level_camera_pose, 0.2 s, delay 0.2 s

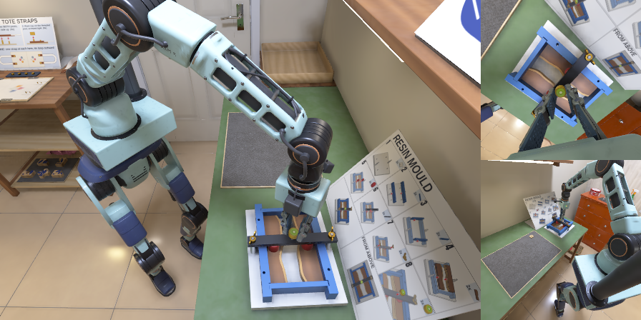R 109 581 344, 0 100 -1, 84 -1 -54, 24. Base. Camera 709, -3 70 72, 100 4 0
R527645336500600499584499446024 B500500500

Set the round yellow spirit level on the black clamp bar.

R527647336500600500584500446015
